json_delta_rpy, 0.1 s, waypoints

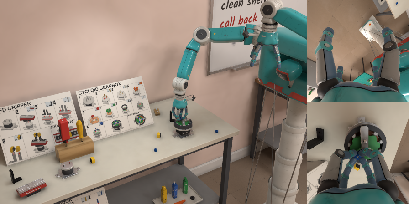R 450 -435 100, -1 0 -100, 79 61 0, 11, tips 0 -13 122, 12 0 121, 0 12 122, -13 0 121. L 409 92 607, 0 0 -100, 0 -100 0, 126, tips 0 73 123, 73 0 123, 0 -73 123, -73 0 123. Base. Camera 1551 1070 1151, -47 -76 -45, -85 53 -1

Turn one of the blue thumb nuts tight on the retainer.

{"right": {"position": {"x": 0.5, "y": 0.2, "z": 2.0}, "rotation": {"roll": 0.1, "pitch": -0.2, "yaw": 0.8}, "grip": 0.00, "thumb": {"thumb_x": 0.0, "thumb_y": 1.9, "thumb_z": -1.5}, "index": {"index_x": -3.0, "index_y": 0.0, "index_z": -2.0}, "middle": {"middle_x": 0.0, "middle_y": -3.5, "middle_z": -2.0}, "ring": {"ring_x": 2.9, "ring_y": 0.0, "ring_z": -1.9}}, "left": {"position": {"x": -0.4, "y": 0.3, "z": 0.1}, "rotation": {"roll": 0.0, "pitch": -0.1, "yaw": 0.0}}, "base": {"forward": -0.8, "left": 0.0, "turn_left": 0.0}}
